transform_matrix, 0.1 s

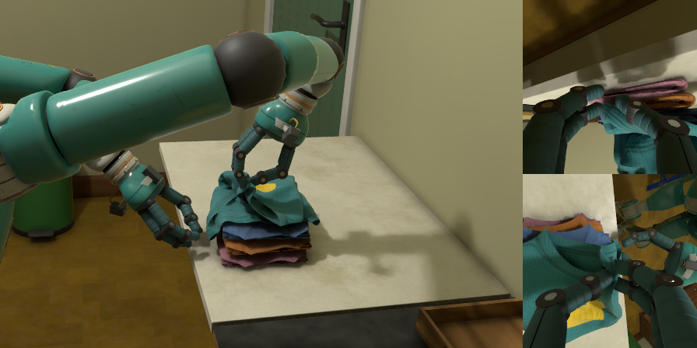R 510 -185 913, -43 17 -89, -79 40 46, 0, tips 0 -6 141, 12 9 145, -12 9 145. L 428 -137 813, 53 -54 -65, 77 63 11, 12, tips 0 15 145, 12 -14 147, -12 -14 147. Base. Camera -127 -1062 1418, 55 73 -41, 81 -58 6
right matrix: -0.434 -0.793 -0.428 0.510 -0.900 0.398 0.174 -0.185 0.032 0.461 -0.887 0.913; gripper: 0.000; thumb: 0.000 -0.006 0.141; index: 0.012 0.009 0.145; middle: -0.012 0.009 0.145
left matrix: -0.345 0.772 0.534 0.428 0.558 0.627 -0.544 -0.137 -0.755 0.111 -0.647 0.813; gripper: 0.012; thumb: 0.000 0.015 0.145; index: 0.012 -0.014 0.147; middle: -0.012 -0.014 0.147
base: 0.000 0.000 0.000

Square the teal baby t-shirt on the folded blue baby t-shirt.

right matrix: -0.434 -0.790 -0.434 0.511 -0.901 0.396 0.179 -0.184 0.030 0.468 -0.883 0.915; thumb: 0.000 0.011 0.132; index: 0.012 -0.007 0.137; middle: -0.012 -0.008 0.137
left matrix: -0.345 0.772 0.534 0.427 0.558 0.626 -0.544 -0.137 -0.755 0.110 -0.647 0.813; middle: -0.012 -0.013 0.146
